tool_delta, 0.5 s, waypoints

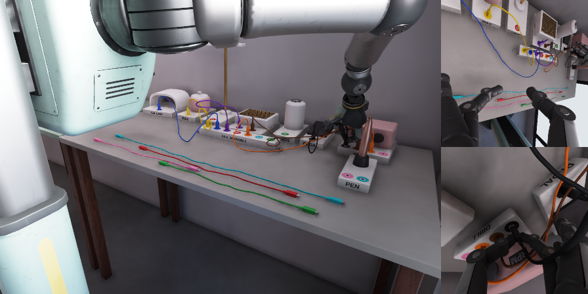R 427 343 880, 23 88 41, -42 -29 86, 3, tips 0 -6 140, 23 78 145, 0 14 147, -23 78 145. L -276 156 1056, 56 83 1, 73 -48 -48, 40, tips 0 30 145, 23 -103 129, 0 -28 146, -23 -103 129. Base. Camera 1180, 0 39 92, 100 1 0

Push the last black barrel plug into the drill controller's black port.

R507493510500501500497t500530479i500499500m500444449r500500500 L500501501t500500500i500501500m500500500r500501500 B500500500
